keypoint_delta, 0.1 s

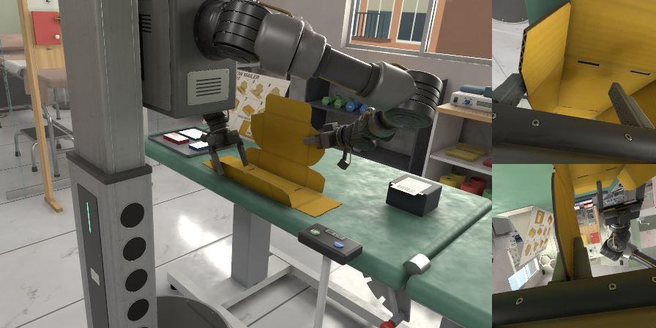R 220 404 1269, -65 34 68, -73 0 -69, 2. L -21 527 1322, 37 86 -36, 74 -3 67, 103. Base. Camera 564, 2 36 93, 100 -5 0

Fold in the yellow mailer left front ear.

R499503500497499497504499504 L466504536519477480527483485 B500500500
